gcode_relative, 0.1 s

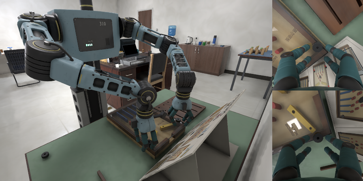R 501 -45 844, 1 0 -100, 93 -36 1, 38, tips 18 -27 131, 19 28 131, -19 26 131, -19 -26 131. L 521 176 842, 0 0 -100, 70 71 0, 39, tips 19 27 131, 19 -28 131, -19 -25 131, -19 26 131. Base. Camera 783 -337 1256, -68 61 -41, 67 74 -2

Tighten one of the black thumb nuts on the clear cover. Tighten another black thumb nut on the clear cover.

T1 G91 G1 X4.2 Y0.6 Z0.2 A-0.1 B0.0 C11.8 S38.4
T2 G91 G1 X1.0 Y3.9 Z-0.7 A0.0 B0.0 C11.8 S38.8
